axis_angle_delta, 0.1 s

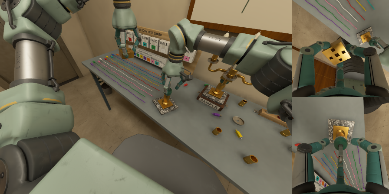R 499 96 153, 0 0 -100, -43 90 0, 64, tips 0 -40 147, 35 20 147, -34 20 146. L 480 314 308, 0 0 -100, 77 -64 0, 51, tips 0 25 145, 33 -19 146, -34 -19 146. Base. Camera 99 38 494, 61 30 -73, 44 -90 0

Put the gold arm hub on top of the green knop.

right position: -0.8 -0.7 6.1; rotation: -0.03 0.02 1.00 2.5; thumb: 0.0 0.0 0.0; index: 0.0 0.0 0.0; middle: 0.0 0.0 0.0
left position: -0.1 -0.8 -0.1; rotation: 0.57 0.82 -0.04 0.1; gripper: 3.6; thumb: 0.0 -0.2 -0.1; index: -2.0 0.4 -0.6; middle: 2.0 0.4 -0.6
base: 0.0 0.0 0.0
